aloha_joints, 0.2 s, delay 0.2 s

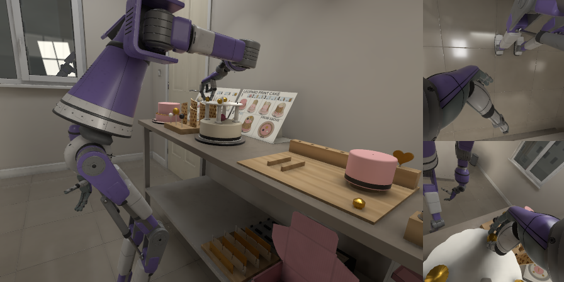R joints 106 13 -84 81 113 -72 -57, 435 101 1014, 0 -1 -100, -51 86 -1, 15, tips 15 33 123, 25 62 125, 5 63 124, -10 40 61. L joints -20 19 -5 50 67 -42 -14, -192 225 534, -69 -61 -40, -40 -14 90, 96, tips 15 12 123, 21 -106 124, 4 -106 125, -13 -107 122. Torso joints 461. Base. Camera -232 -890 1079, 56 79 -24, 82 -57 6
[-0.348, 0.323, -0.081, 0.880, 1.165, -0.732, -0.246, 1.00, 0.015, 0.012, 0.123, 0.021, -0.106, 0.124, 0.004, -0.106, 0.125, -0.013, -0.107, 0.122, 1.848, 0.225, -1.468, 1.411, 1.978, -1.258, -0.999, 0.15, 0.015, 0.033, 0.123, 0.025, 0.062, 0.125, 0.005, 0.063, 0.124, -0.010, 0.040, 0.061, 0.461, 0.000, 0.000, 0.000]

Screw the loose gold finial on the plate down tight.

[-0.351, 0.325, -0.081, 0.889, 1.162, -0.733, -0.239, 1.00, 0.015, 0.012, 0.123, 0.021, -0.106, 0.124, 0.004, -0.106, 0.125, -0.013, -0.107, 0.122, 1.971, 0.388, -1.638, 1.815, 1.492, -0.866, 0.119, 0.01, 0.017, 0.049, 0.118, 0.022, 0.054, 0.122, 0.006, 0.055, 0.121, -0.010, 0.041, 0.057, 0.460, 0.000, 0.000, 0.000]
